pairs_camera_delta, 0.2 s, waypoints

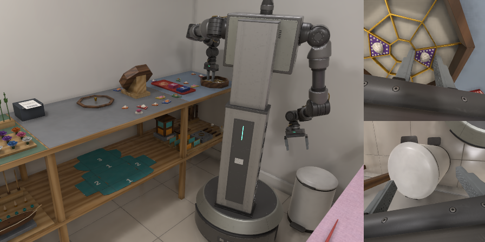R 740 174 1866, 14 99 0, -83 11 55, 110. L 222 -327 2266, -3 92 40, -72 -30 63, 35. Base. Camera 1423, 3 -91 -40

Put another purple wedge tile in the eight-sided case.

R: position x=+0 y=+0 z=+0 rotation rx=-0.2 ry=+0.1 rz=-0.7 | L: position x=-10 y=-27 z=-15 rotation rx=+0.6 ry=-0.1 rz=+0.1 grip=+4 | base forward=+0 left=+0 turn_left=-0.1
